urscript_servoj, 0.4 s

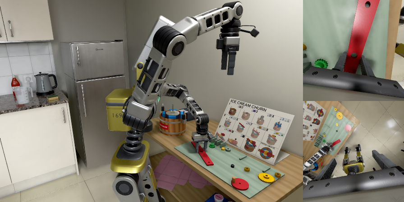R joints 158 11 -130 65 -25 106 -141, 391 -100 575, 0 0 -100, 0 -100 0, 110. L joints 63 56 -97 114 -117 71 -11, 349 225 21, 0 0 -100, -96 -26 0, 40. Torso joints 464. Base. Camera 204 -955 712, -13 95 -30, 99 12 -2
servoj([2.7517, 0.1895, -2.2742, 1.1359, -0.4328, 1.8542, -2.4653]) # right
rq_move(0) # right
servoj([1.1055, 0.9756, -1.6896, 1.9904, -2.0397, 1.2338, -0.1903]) # left
rq_move(163) # left
set_torso([0.464])
set_base([0.000, 0.000, 0.0000])

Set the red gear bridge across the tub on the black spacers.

servoj([2.7528, 0.1902, -2.2740, 1.1378, -0.4327, 1.8536, -2.4647]) # right
servoj([1.1516, 1.0179, -1.6532, 2.0601, -1.9860, 1.2982, -0.1631]) # left
rq_move(186) # left
set_base([0.000, 0.000, -0.0003])
